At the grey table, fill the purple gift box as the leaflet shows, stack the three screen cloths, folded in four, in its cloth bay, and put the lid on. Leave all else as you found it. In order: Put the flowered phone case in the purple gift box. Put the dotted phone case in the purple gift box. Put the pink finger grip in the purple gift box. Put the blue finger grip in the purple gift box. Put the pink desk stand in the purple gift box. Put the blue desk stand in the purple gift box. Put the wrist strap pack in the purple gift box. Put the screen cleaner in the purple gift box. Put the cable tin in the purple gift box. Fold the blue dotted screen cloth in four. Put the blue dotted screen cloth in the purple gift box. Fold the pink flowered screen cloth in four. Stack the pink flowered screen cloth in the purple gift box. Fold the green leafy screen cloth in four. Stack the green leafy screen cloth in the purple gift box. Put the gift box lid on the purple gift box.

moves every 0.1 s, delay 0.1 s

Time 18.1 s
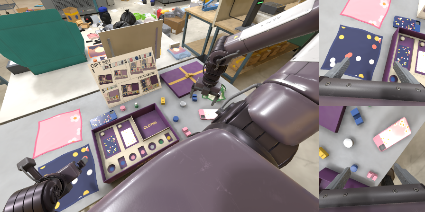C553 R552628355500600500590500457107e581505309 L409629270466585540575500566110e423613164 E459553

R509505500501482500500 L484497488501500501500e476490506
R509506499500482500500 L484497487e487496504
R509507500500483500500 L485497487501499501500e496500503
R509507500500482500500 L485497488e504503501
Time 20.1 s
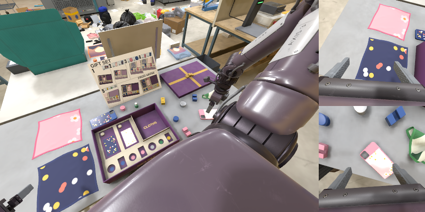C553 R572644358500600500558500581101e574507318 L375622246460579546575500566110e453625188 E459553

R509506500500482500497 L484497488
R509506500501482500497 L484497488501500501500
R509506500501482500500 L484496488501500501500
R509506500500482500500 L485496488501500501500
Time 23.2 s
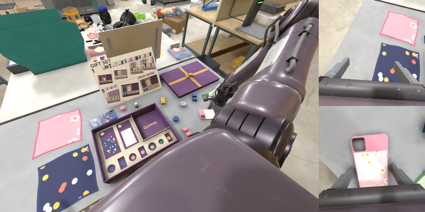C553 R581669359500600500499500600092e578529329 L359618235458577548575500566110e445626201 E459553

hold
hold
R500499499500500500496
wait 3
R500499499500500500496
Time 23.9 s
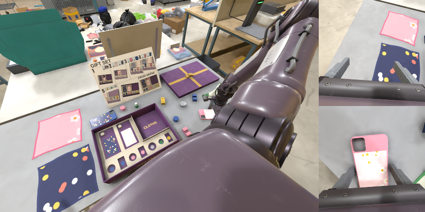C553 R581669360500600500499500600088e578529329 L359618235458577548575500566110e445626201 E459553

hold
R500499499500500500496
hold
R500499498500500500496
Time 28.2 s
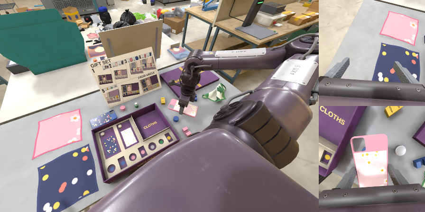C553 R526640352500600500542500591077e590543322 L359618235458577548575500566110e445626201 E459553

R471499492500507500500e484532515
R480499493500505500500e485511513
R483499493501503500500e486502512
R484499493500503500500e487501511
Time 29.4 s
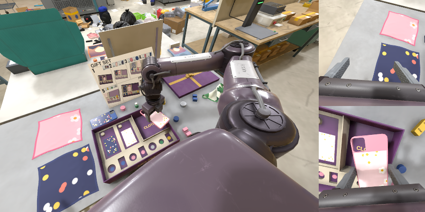C553 R486640337500600499569500573077e559557343 L359618235458577548575500566110e445626201 E459553

R461499482500510500500e453491509 Le501500504
R461499483501510500500e453499505
R460500482500509500500e454500502 Le501498504
R461501481500509501500e453492500
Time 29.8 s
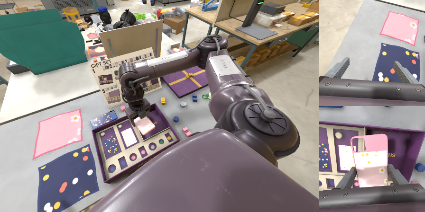C553 R468641330501600500579500561077e539555347 L359619235458577548575500566110e446626202 E459553

R462501482500509501500e455482496
R466504485500508501500e456483492
R473511488500507500500e462491491
R485520493e476502494
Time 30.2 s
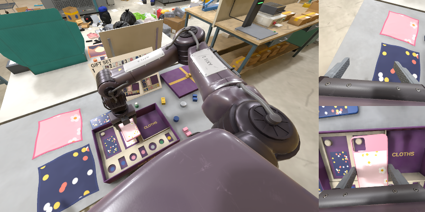C553 R452643323500600500586500551077e519548346 L359618235458577548575500566110e446626202 E459553

R495525497500501501500
R500523499
R502517500
R502508499500500500500
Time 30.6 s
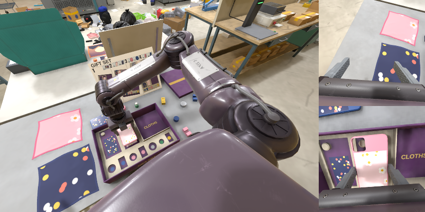C553 R449652322500600500587500549077e512551344 L359618234458577548575500566110e446626202 E459553

R501501499
hold
hold
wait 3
R502499501
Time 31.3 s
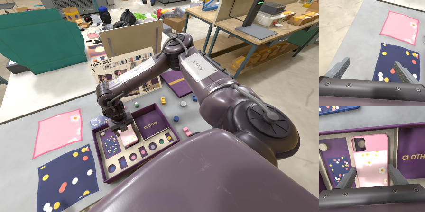C553 R449654322500600500587500549077e512552344 L359618234458577548575500566110e446626202 E459553

hold
hold
R501500499
R501505498
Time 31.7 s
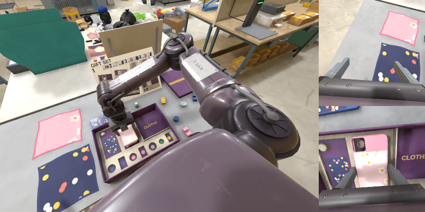C553 R449654322500600500587500549077e512552344 L359618235458577548575500566110e446626202 E459553

R502510498
R502512498
R501511499
R501506499
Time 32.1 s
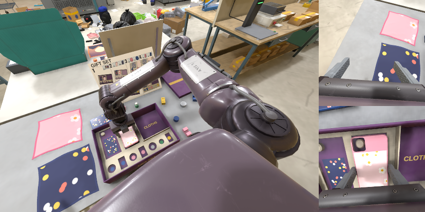C553 R450657322500600500587500549077e512554344 L359618235458577548575500566110e446626202 E459553

hold
R501499500
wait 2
R501500500
R501501500
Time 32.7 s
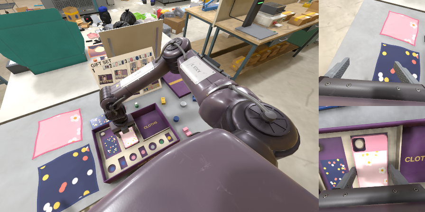C553 R450659322500600500587500549077e511555343 L359618235458577548575500566110e446626202 E459553

R501501499
R501501499
R501502499
R501502500
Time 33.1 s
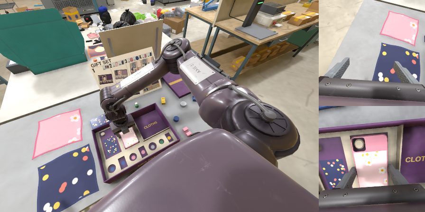C553 R450660322500600500587500549077e511556343 L359618235458577548575500566110e446626202 E459553

R501502500
R501499500
hold
hold
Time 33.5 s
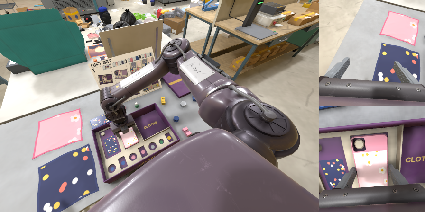C553 R450660322500600500587500549077e511556344 L359618235458577548575500566110e446626202 E459553

R501500499
hold
hold
R501500500500500500510
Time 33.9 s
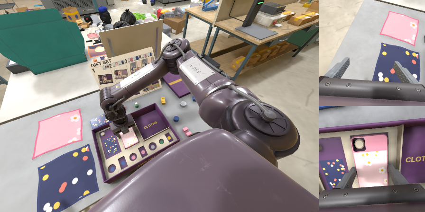C553 R450660322500600500587500549077e511556343 L359618235458577548575500566110e446626202 E459553

R501500500500500500508
hold
hold
hold
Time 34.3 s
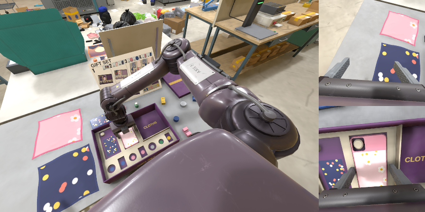C553 R450660322500600500587500549085e511556343 L359618235458577548575500566110e446626202 E459553

hold
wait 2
R501489500
R501477500
R500468500501501501500
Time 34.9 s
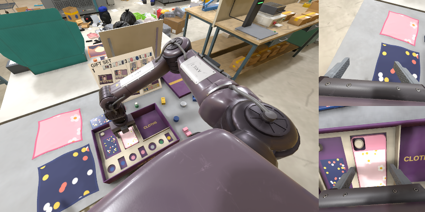C553 R450657322500600500587500549085e512555343 L359618235458577548575500566110e446626202 E459553

R499466500
R496470502500505500500
R492477505499510500500e494485497
R488486508500514500500e488483495
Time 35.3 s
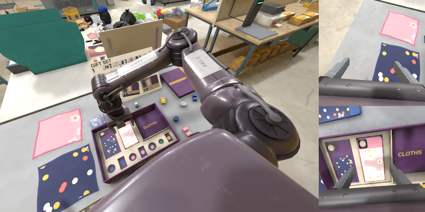C553 R449645322499600500589500545085e514549344 L359618235458577548575500566110e446626202 E459553

R485493510500515500500e485488494
R484495510500516500500e487494495
R484495510500517500503
R485495510500516500500
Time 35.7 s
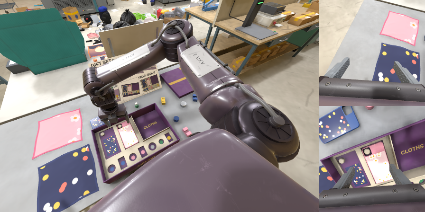C553 R441640327500600500598500521085e509543342 L359618235458577548575500566110e446626202 E459553

R485495511500516500500
R485496511500516500500e486499494
R484495510500516500504e484493492
R484495510500516501500e485495492
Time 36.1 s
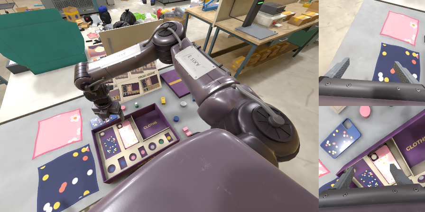C553 R434639332500600500600500496089e504544340 L359618234458577548575500566110e446626202 E459553

R485495510500516501500
R485494511500516500500
R485495511501516500500
R485496510500517500500e482501489
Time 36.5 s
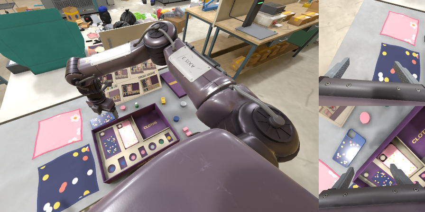C553 R426636337500600500596500471089e498543337 L359618234458577548575500566110e446626202 E459553

R485495510500516500503e481497487
R485494510500516500500e483500488
R485495510500516501500e482503487
R485495510500516501500e481507486
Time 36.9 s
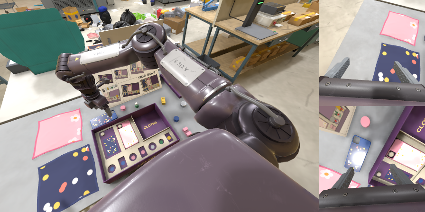C553 R419634342500600500585500448092e491542332 L359618234458577548575500566110e447626202 E459553

R485495511501516500500e478508482 Le498500501
R486496511500516500500e477507479
R485495510500516500500e474508475
R487494509501515500500e475509473
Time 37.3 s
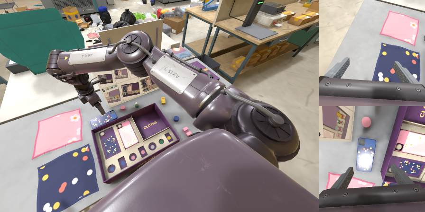C553 R412632347500600500569500428092e482544325 L359618234458577548575500566110e446626201 E459553

R490497507501513500500e477511472
R494498506500510500500e480513474
R495496504500506501500
R498497502500503501500
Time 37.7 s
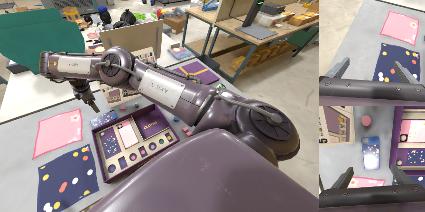C553 R407631350500600500555500417092e473548315 L360618234458577548575500566110e447626202 E459553

hold
hold
hold
hold
hold
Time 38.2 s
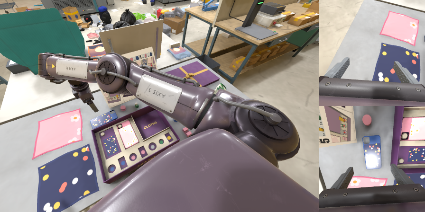C553 R406631351500600500554500416092e471550312 L360618234458577548575500566110e447626202 E459553

R503504498e500506499 L501504500e498505501
R504511498e500514499 L502511500e498512501
R504519499e499521499 L502518500e500518503
R503524499e499524499 L501523500e502520506
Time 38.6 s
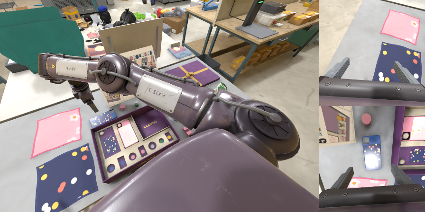C553 R406631350500600500554500416092e471549312 L360619235458577548575500566110e447625202 E459553

R503524498e499525498 L501524500e501520505
R503520499e499523498 L501521499e499520502
R503518499e499521499 L501519499e498520501
R504518498e500521499 L502518500e498520501
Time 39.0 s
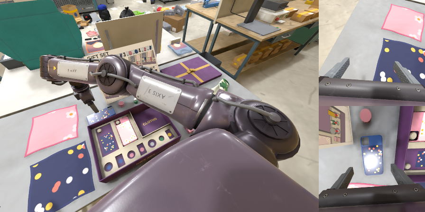C553 R406633350500600500554500416092e471551311 L360620234458577548575500566110e448626203 E459553

R504515499e500520500 L502515500e496520497
R503509499e500514500 L501508500e493516494
R503502499
hold
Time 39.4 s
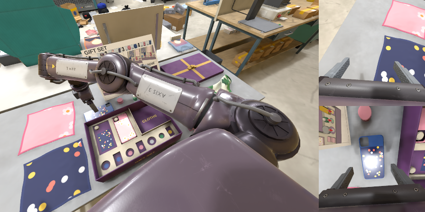C553 R406631350500600500554500416092e471550312 L359618234458577548575500566110e447625202 E459553

hold
L502500500
hold
R503504498
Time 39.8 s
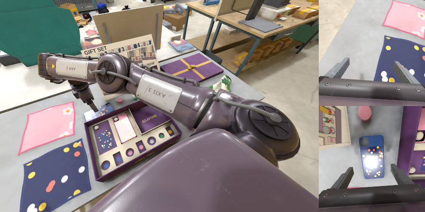C553 R406631351500600500554500416092e471550312 L359618235458577548575500566110e446626202 E459553

R504510498e502503503
R504517498e502506503
R504522499
R504527498
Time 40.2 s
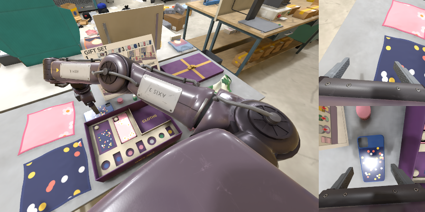C553 R406635350500600500554500416092e472551313 L359618235458577548575500566110e447626202 E459553

R504528498501500500500
R503522498
R503515498
R503508499e500506498
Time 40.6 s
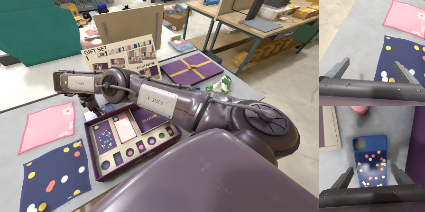C553 R406648350500600500554500416092e471558311 L359618234458577548575500566110e447626202 E459553

Re500502500
hold
hold
hold
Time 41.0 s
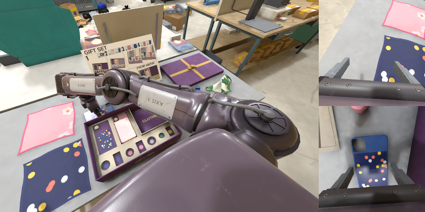C553 R406649350500600501554501416092e471559311 L359618235458577548575500566110e446626202 E459553

hold
R504499499
R505499499
R505499498
hold
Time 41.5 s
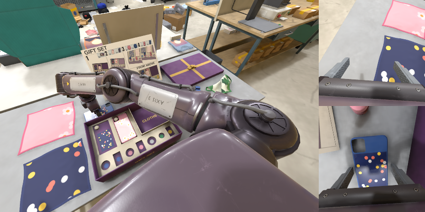C553 R407649350500600501554501416092e471559311 L359618235458577548575500566110e446626202 E459553

hold
R503499499
R503499499500500500496
hold
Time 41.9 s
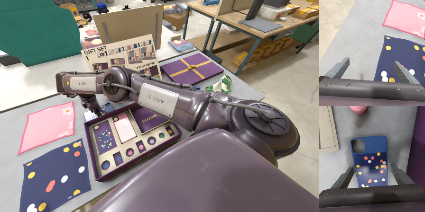C553 R407649350500600501554501416092e472558312 L359618234458577548575500566110e446626202 E459553

hold
R503499499500500500496
hold
R503499499500500500496
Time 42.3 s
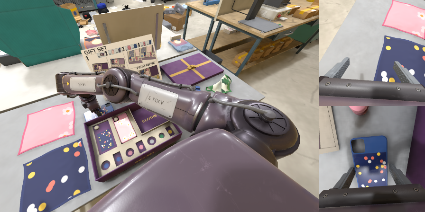C553 R407649350500600501554500416085e471559311 L359618235458577548575500566110e446626202 E459553

hold
R503499499500500501496
hold
R503499499500501500496
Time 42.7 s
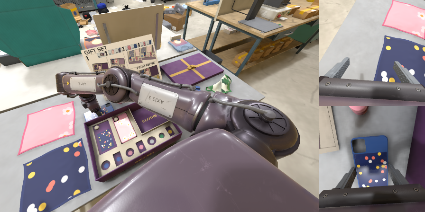C553 R407649350500600501554501416078e472559312 L359618235458577548575500566110e447626202 E459553

hold
R503499498500500500500
hold
hold
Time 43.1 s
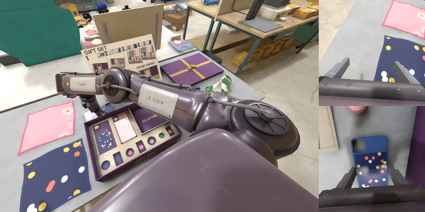C553 R407649350500600500554500416077e471559311 L359618235458577548575500566110e447626202 E459553

R503498500 L502498500
R503494499e499497499 L502495500e499495501
R503488498e500490499 L501488500e499488502
R503480499e500483499 L501480499e498482501
